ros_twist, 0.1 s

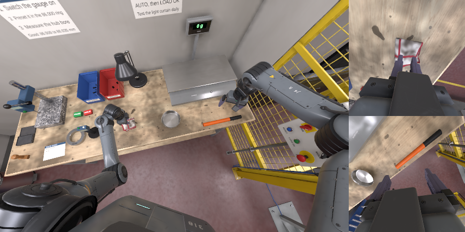R 604 -216 268, 0 0 -100, 0 -100 0, 94. L 384 433 82, 4 2 -100, -83 -55 -5, 23. Base. Camera 214 15 902, 35 10 -93, 27 -96 0

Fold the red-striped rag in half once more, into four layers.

right_twist: {linear: {x: 0.000, y: 0.000, z: 0.000}, angular: {x: 0.00, y: 0.00, z: 0.00}}
right_gripper: {position: 0.094}
left_twist: {linear: {x: 0.002, y: -0.004, z: 0.003}, angular: {x: 0.00, y: 0.00, z: 0.00}}
left_gripper: {position: 0.047}
cmd_vel: {linear: {x: 0.000, y: 0.000}, angular: {z: 0.00}}
